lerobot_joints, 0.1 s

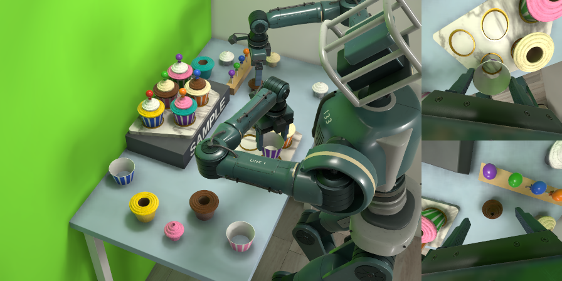R joints 90 64 -98 93 90 -82 -1, 474 -375 89, 0 0 -100, 49 -87 0, 99. L joints 82 4 -88 109 83 -94 67, 299 -64 108, 0 0 -100, -62 -79 0, 75. Torso joints 365. Base. Camera -69 1121 1381, 30 -63 -72, -91 -42 -2
{"right_j1.pos": 89.9, "right_j2.pos": 64.1, "right_j3.pos": -97.6, "right_j4.pos": 92.5, "right_j5.pos": 89.7, "right_j6.pos": -82.2, "right_j7.pos": -1.0, "right_grip.pos": 90, "left_j1.pos": 82.3, "left_j2.pos": 3.8, "left_j3.pos": -88.3, "left_j4.pos": 109.0, "left_j5.pos": 83.4, "left_j6.pos": -93.8, "left_j7.pos": 66.8, "left_grip.pos": 68, "t1.pos": 365.0, "forward.pos": 0.0, "left.pos": 0.0, "turn_left.pos": 0.0}

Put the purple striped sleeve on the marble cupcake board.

{"right_j1.pos": 89.4, "right_j2.pos": 64.0, "right_j3.pos": -97.7, "right_j4.pos": 92.3, "right_j5.pos": 89.5, "right_j6.pos": -81.8, "right_j7.pos": -1.1, "right_grip.pos": 90, "left_j1.pos": 81.9, "left_j2.pos": 3.8, "left_j3.pos": -88.8, "left_j4.pos": 108.9, "left_j5.pos": 82.9, "left_j6.pos": -93.5, "left_j7.pos": 66.7, "left_grip.pos": 67, "t1.pos": 364.9, "forward.pos": -0.2, "left.pos": -0.2, "turn_left.pos": 0.0}
